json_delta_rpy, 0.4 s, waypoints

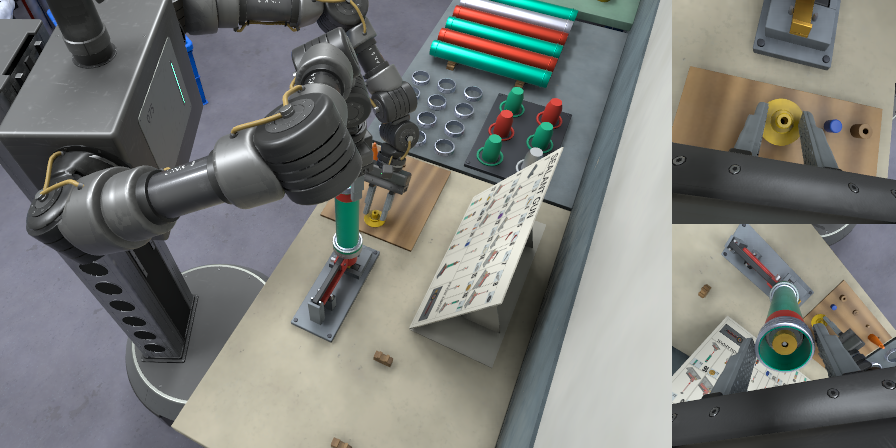R 448 -37 324, 0 0 -100, -51 86 0, 63. L 514 107 33, -24 -52 -82, -91 42 0, 35. Base. Camera 472 -694 1109, -4 58 -82, 100 4 -2

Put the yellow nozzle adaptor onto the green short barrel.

{"right": {"position": {"x": 0.1, "y": -0.3, "z": -0.1}, "rotation": {"roll": 0.0, "pitch": 0.0, "yaw": 0.1}}, "left": {"position": {"x": 0.1, "y": 0.5, "z": -0.2}, "rotation": {"roll": 0.0, "pitch": 0.0, "yaw": 0.1}, "grip": 0.08}}
